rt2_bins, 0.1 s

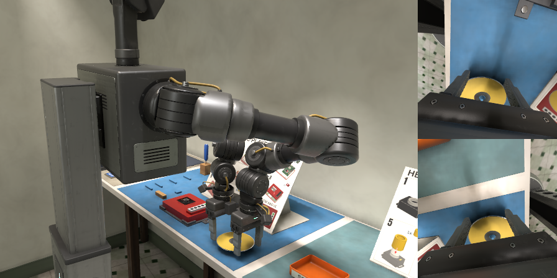R 325 -200 29, 0 5 -100, -100 -9 0, 76. L 315 -89 29, 1 -4 -100, 100 9 0, 76. Base. Camera -322 -976 622, 53 81 -25, 84 -54 1

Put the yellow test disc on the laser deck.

0 128 128 128 128 128 128 79 128 128 127 128 128 128 79 128 128 128
